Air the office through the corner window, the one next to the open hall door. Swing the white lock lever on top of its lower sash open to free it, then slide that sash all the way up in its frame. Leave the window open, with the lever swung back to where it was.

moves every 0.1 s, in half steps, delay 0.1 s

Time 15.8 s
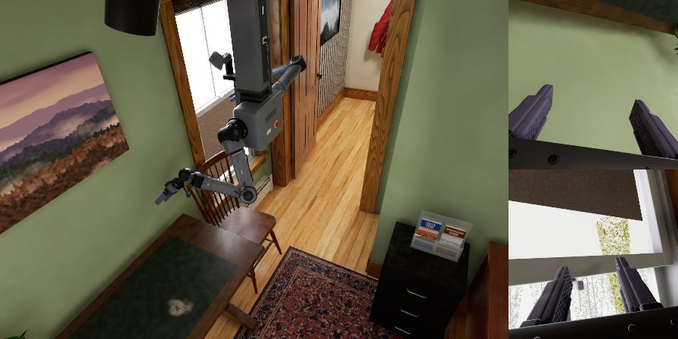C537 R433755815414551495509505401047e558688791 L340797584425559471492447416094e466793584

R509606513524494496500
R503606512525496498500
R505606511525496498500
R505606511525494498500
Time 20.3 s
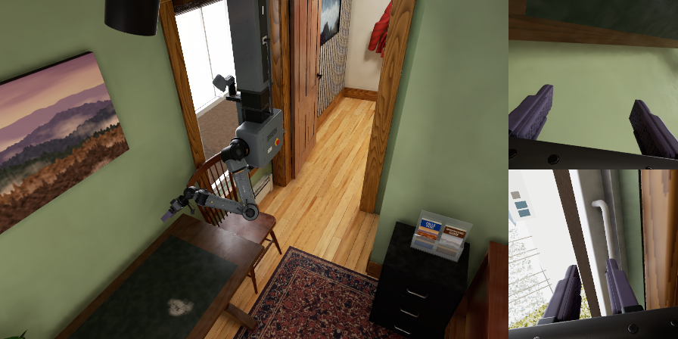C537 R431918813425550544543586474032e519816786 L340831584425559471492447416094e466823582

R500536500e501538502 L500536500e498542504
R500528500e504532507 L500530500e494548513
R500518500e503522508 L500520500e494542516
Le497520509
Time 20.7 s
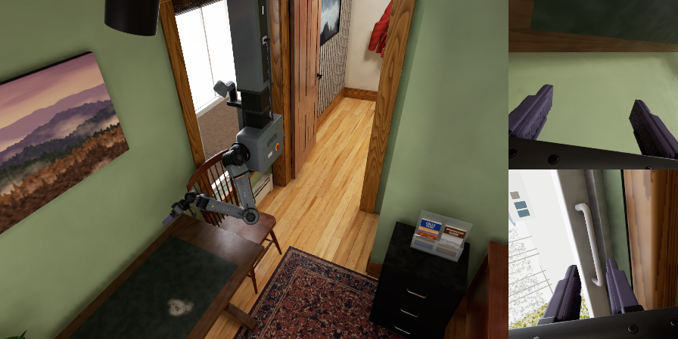C537 R431925813426550544543586474032e519824787 L340838584425559471492447416094e466833583

hold
L500500500
hold
hold
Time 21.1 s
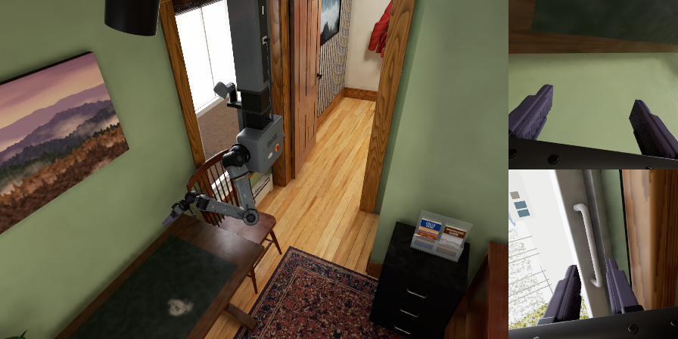C537 R431925813425550544543586474032e520825788 L340838584425559471492447416094e466835584

R487510509
R470520517503500501500
R455528522
R451534524
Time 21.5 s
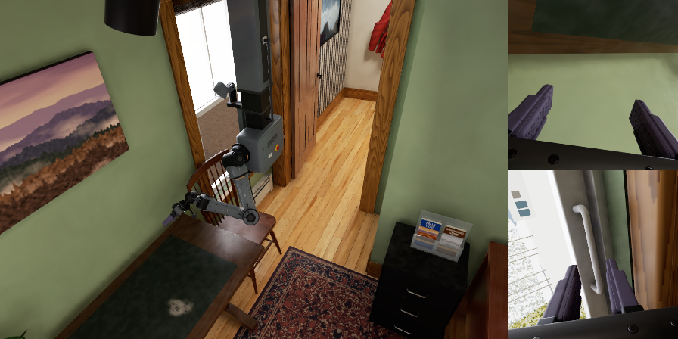C537 R426928816425550544543587475032e516827786 L340838584425559471492447416094e466835584

R460528523
R470522517
R476518515
R479514511
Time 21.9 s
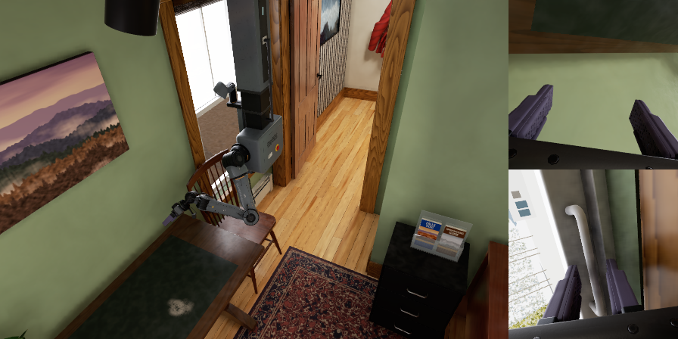C537 R418934820425549544543587475032e505833779 L340838584425559471492447416094e466835584

hold
R497502502
hold
R500500500
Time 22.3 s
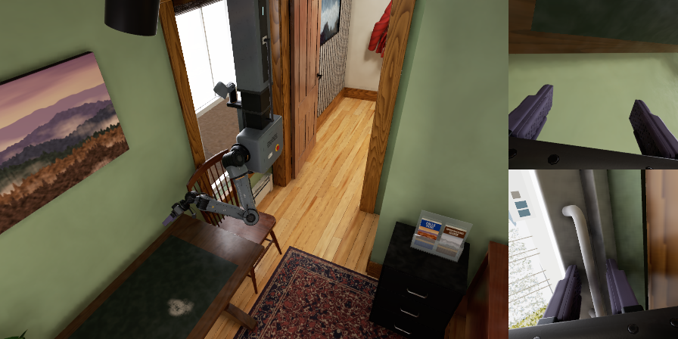C537 R416935822425550544543587475032e501835777 L340838584425559471492447416094e466835584

R500500500500500500467
hold
hold
hold
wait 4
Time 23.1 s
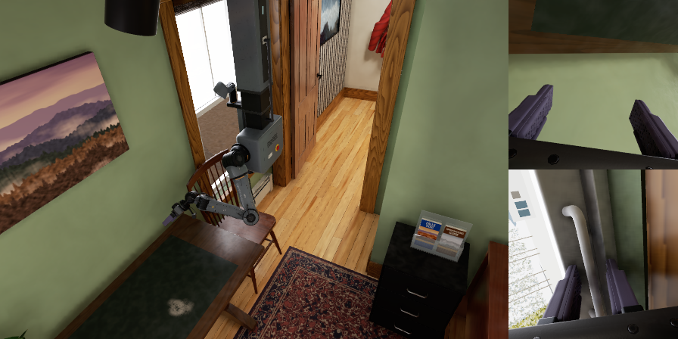C537 R416935822425550544543587475027e501835777 L340838584425559471492447416094e466835584

hold
hold
R502498499
R502486499
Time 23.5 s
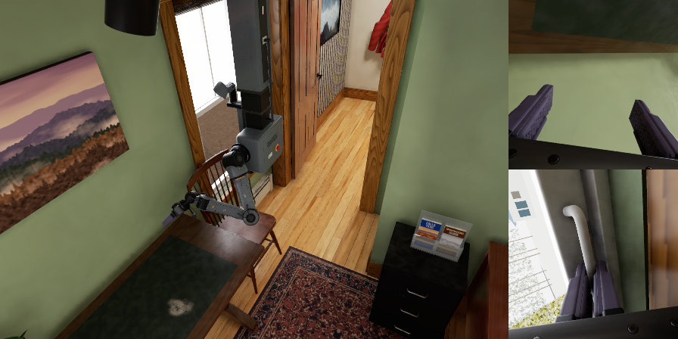C537 R416935822425550544543587475009e501835777 L340838584425559471492447416094e466835584

R502468499
R500446500
R502424499
R502406499
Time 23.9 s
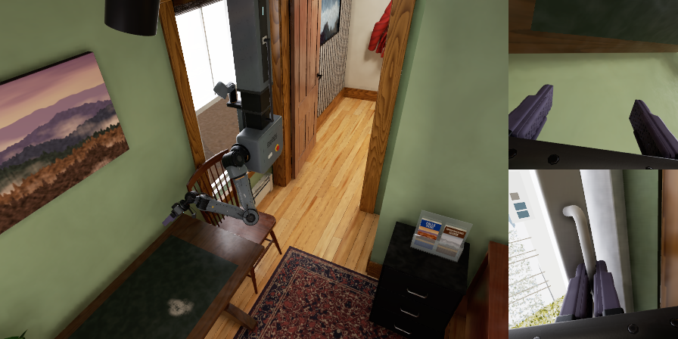C537 R416928822426551545544586475010e506831783 L340838584425559471492447416094e466835584

R502394499e546438563
R502392499e540436558
R502392499e540440548
R502392499e539438542
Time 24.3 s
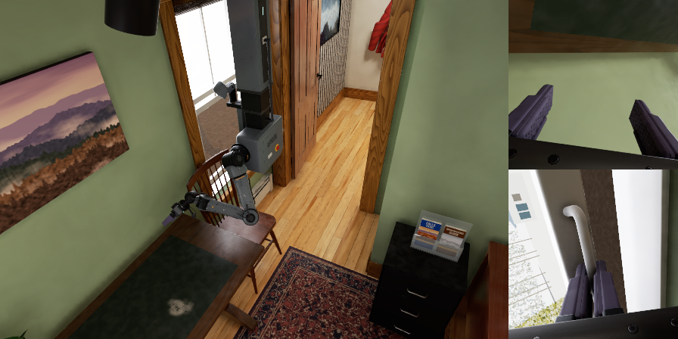C537 R416906822427551546544586475010e517817796 L340838584425559471492447416094e466835584

R502392499e531438537
R502392499
R502392499
R502392499
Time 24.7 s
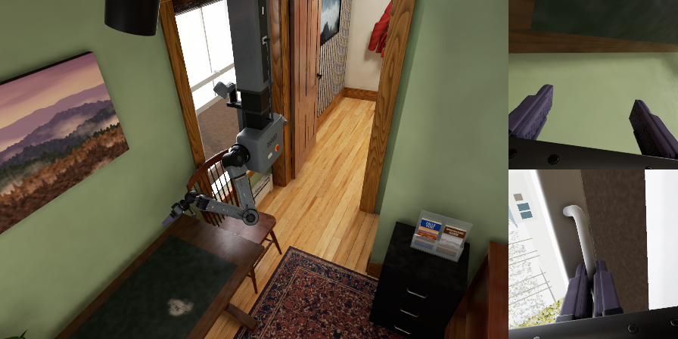C537 R416884822427551545544586475009e525803804 L340838584425559471492447416094e466835584

R502392499
R502390499
R502390499
R502390499
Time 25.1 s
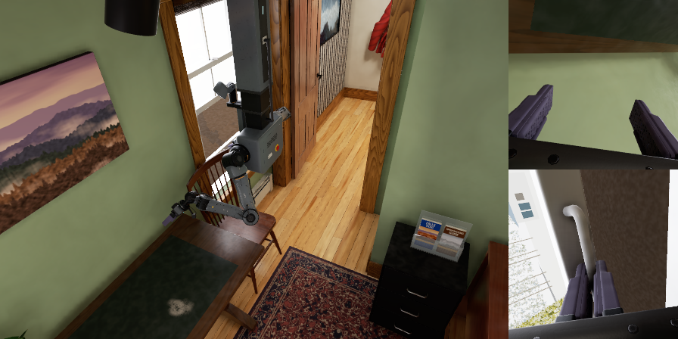C537 R416864822427551545544586475009e532789809 L340838584425559471492447416094e466835584

R502392499
R502400499
R502414499
R502432499
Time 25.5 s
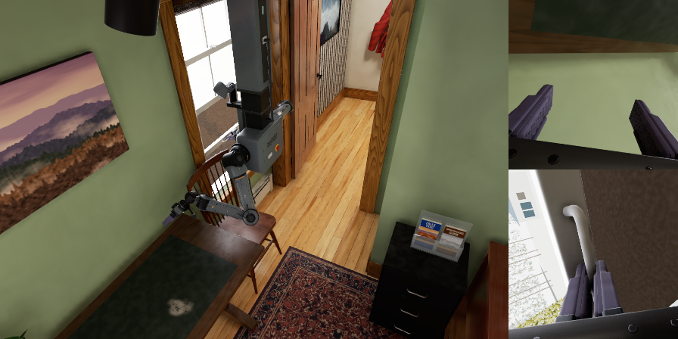C537 R416840822426551545544586475009e537775810 L340838584425559471492447416094e466835584

R502450499
R502464499
R502472499
R502476499
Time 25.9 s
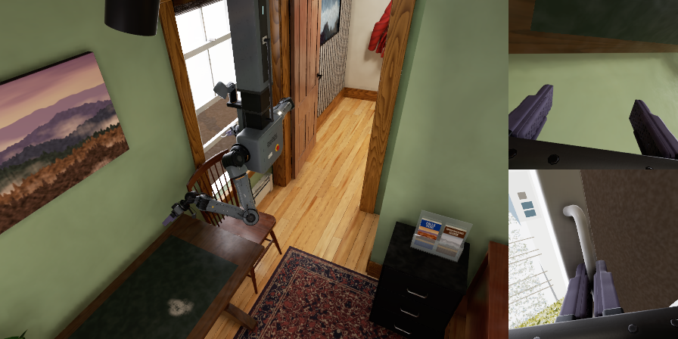C537 R416831822426550545544586475009e540770810 L340838584425559471492447416094e466835584

R502478499
R502478499
hold
hold
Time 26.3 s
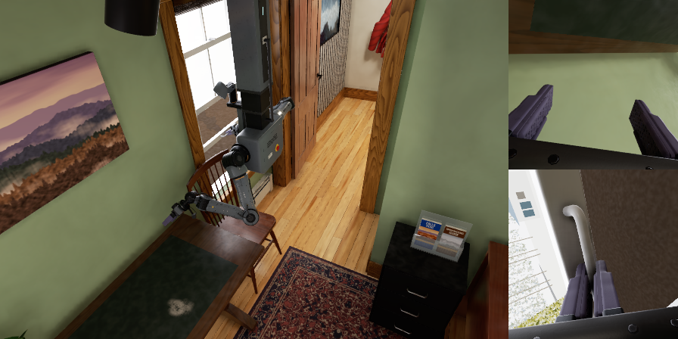C537 R416830822426551545544586474009e540769810 L340838583425559470492447416094e466835584

R503492501500500500500
hold
hold
hold
R503492501500500500500
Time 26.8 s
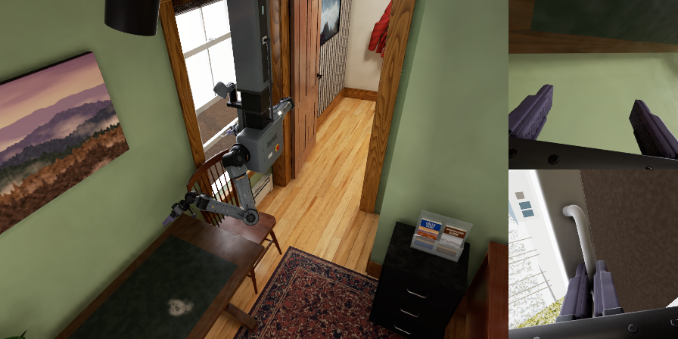C537 R416830822427552544545586474009e540769810 L340838584425559471492447416094e466835584

hold
hold
hold
R501500502501500502523
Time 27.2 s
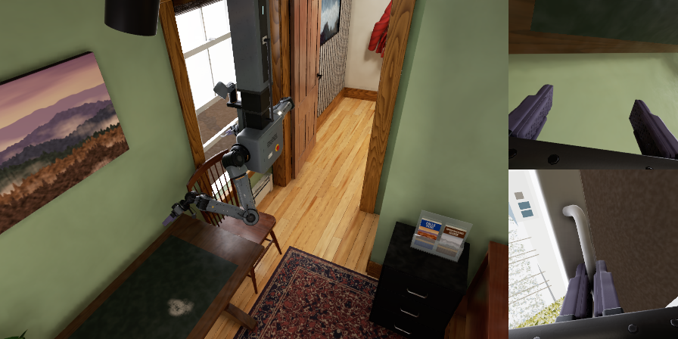C537 R416830822427552544545585474009e540769810 L340838584425559471492447416094e466835584

hold
R501500502500500500500
hold
hold
